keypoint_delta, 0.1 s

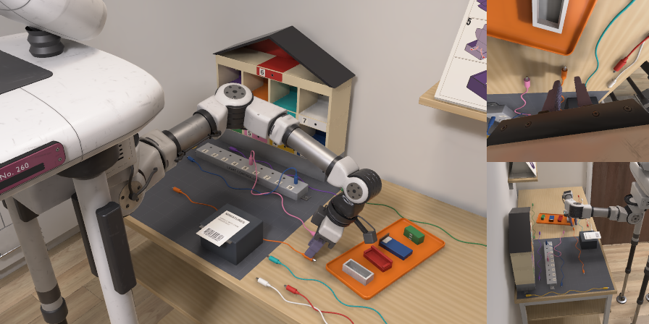R 152 821 910, -41 90 14, -34 -1 -94, 26. Base. Camera 865, -1 53 85, 100 2 0

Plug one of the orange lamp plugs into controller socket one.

R504502510485498484500498480
